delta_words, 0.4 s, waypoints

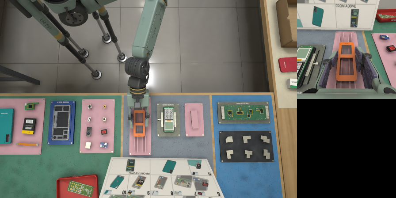R -37 736 5, 0 61 -79, -100 0 0, 49. Base. Camera 775, 0 99 14, 100 0 0

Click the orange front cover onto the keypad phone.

R right 32 up 24 away 4 ccw 1 close 7 B500500500
